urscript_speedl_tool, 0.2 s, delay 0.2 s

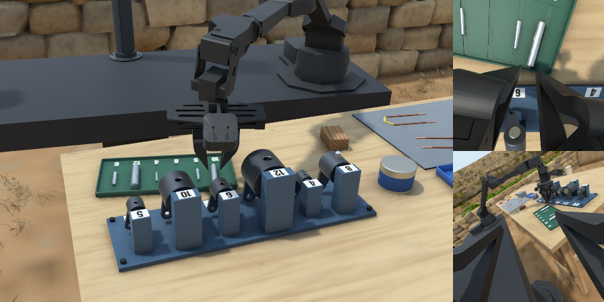R -437 283 878, 99 8 -14, -15 20 -97, 66. L -17 429 743, -4 99 12, 100 3 8, 19. Camera 480, 0 48 88, 100 -1 0

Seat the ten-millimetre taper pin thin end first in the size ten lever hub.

speedl(in_tool([0.000, 0.000, 0.000, 0.00, 0.00, 0.00]), a=5) # right
rq_move(0) # right
speedl(in_tool([-0.016, 0.004, 0.056, -0.03, -0.02, -0.01]), a=5) # left
rq_move(182) # left
